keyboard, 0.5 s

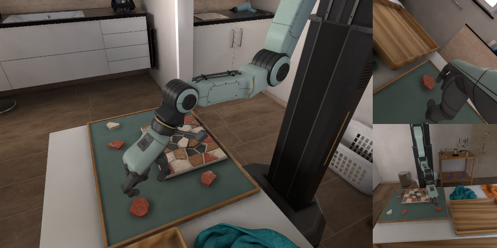R -106 495 417, -2 100 4, -78 1 -62, 35, tips 20 19 135, 21 93 136, 8 53 90, -14 48 79. Base. Camera 554, 0 57 82, 100 1 0

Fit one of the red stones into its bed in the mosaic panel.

> a20 f15 s35 k1 q11 l1
